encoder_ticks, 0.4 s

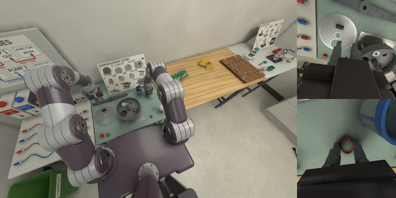R joints 2 56 28 72 1 24 84, 496 -205 866, 0 1 -100, 100 5 0, 35. L joints 0 38 14 93 0 35 6, 490 188 1021, -1 0 -100, 10 -99 0, 27. Torso joints 830. Base. Camera 7 -24 1689, 47 -18 -86, -36 -93 0
2075,2685,2367,2869,2059,2319,3004,35,2047,2481,2210,3102,2047,2450,2116,27,830,0,0,2048

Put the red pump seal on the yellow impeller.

2066,2553,2368,2959,2058,2358,3031,34,2047,2480,2210,3103,2047,2449,2116,27,830,0,0,2048
